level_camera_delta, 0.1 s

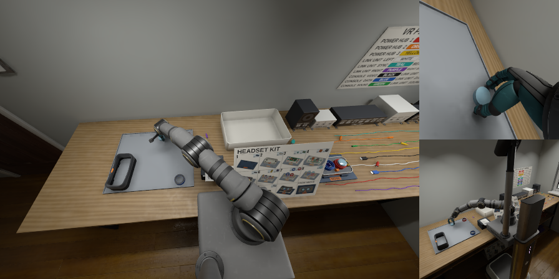R -305 734 536, 0 100 0, -59 -1 81, 52, tips 12 7 105, 18 71 105, 4 71 105. Base. Head -5 55. Camera 1542, 0 82 57, 100 0 0

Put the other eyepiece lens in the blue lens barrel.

R500505500500500500501t500500500i500500500 B500500500
